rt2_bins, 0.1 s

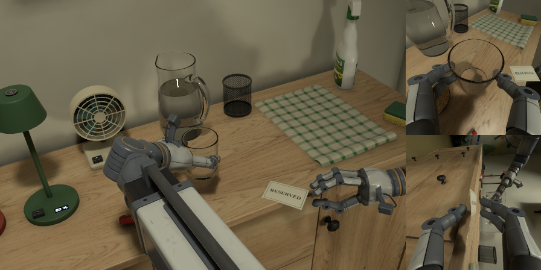R 466 -177 8, 37 92 -14, 5 13 99, 24, tips 0 -21 146, 12 20 146, -12 20 147. L 625 38 95, 48 -70 -54, -82 -57 1, 67, tips 0 45 145, 12 -41 146, -12 -38 146. Camera -73 294 675, 76 -30 -58, -41 -91 -6

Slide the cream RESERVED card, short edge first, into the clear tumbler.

0 130 133 126 128 128 128 206 128 128 128 128 128 128 128 128 128 128 128 128 128 128 128 149 128 128 128 128 128 128 128 128 128
